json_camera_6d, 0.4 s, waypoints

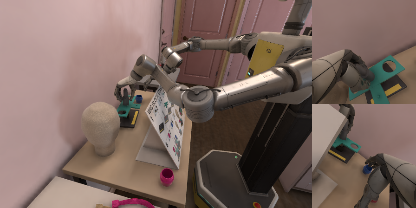R 0 -89 1027, -6 91 42, -99 -9 5, 104, tips 8 -19 128, 25 122 129, 6 122 130, -11 123 126. L -167 -33 861, -4 86 51, 100 8 -4, 36, tips 15 -26 133, 25 -80 136, 6 -77 134, -11 -74 131. Base. Camera 558, 5 -86 -50
{"right": {"position": [0.000, -0.089, 1.027], "rotation": [-0.086, 0.413, -0.907, -0.994, -0.090, 0.053], "gripper": 0.104, "thumb": [0.008, -0.019, 0.128], "index": [0.025, 0.122, 0.129], "middle": [0.006, 0.122, 0.130], "ring": [-0.011, 0.123, 0.126]}, "left": {"position": [-0.167, -0.033, 0.861], "rotation": [0.079, -0.509, 0.857, 0.996, 0.079, -0.045], "gripper": 0.036, "thumb": [0.015, -0.026, 0.133], "index": [0.025, -0.080, 0.136], "middle": [0.006, -0.077, 0.134], "ring": [-0.011, -0.074, 0.131]}, "base": [0.000, 0.000, 0.000]}

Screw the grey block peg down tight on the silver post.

{"right": {"position": [0.000, -0.089, 1.027], "rotation": [-0.086, 0.414, -0.906, -0.994, -0.090, 0.053], "gripper": 0.104, "thumb": [0.008, -0.019, 0.128], "index": [0.025, 0.122, 0.129], "middle": [0.006, 0.122, 0.130], "ring": [-0.011, 0.122, 0.127]}, "left": {"position": [-0.170, -0.033, 0.862], "rotation": [-0.737, -0.371, 0.565, 0.674, -0.343, 0.655], "gripper": 0.031, "thumb": [0.015, -0.028, 0.135], "index": [0.025, -0.074, 0.136], "middle": [0.006, -0.074, 0.136], "ring": [-0.011, -0.072, 0.131]}, "base": [0.000, 0.000, -0.001]}
